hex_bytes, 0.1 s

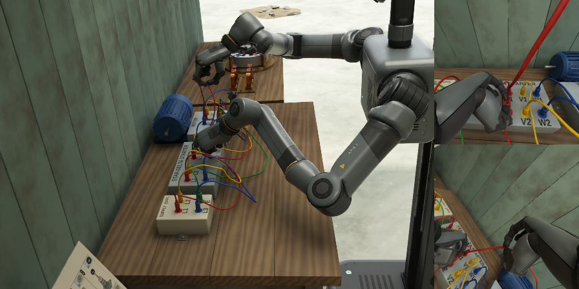R -90 534 1411, -26 96 5, -94 -24 -24, 0, tips 18 37 108, 24 52 110, 6 45 63, -14 43 56. L -96 724 1346, -6 84 54, 97 -8 24, 0, tips 15 -34 108, 25 -56 110, 6 -45 63, -14 -43 57. Base. Camera 814, -5 47 88, 100 10 0

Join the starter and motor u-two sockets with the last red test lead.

7CF7EA8447ED828764FFF800800800800800800800800800800800800800800800800800800FF3800800800800800800800800800800800800800800800
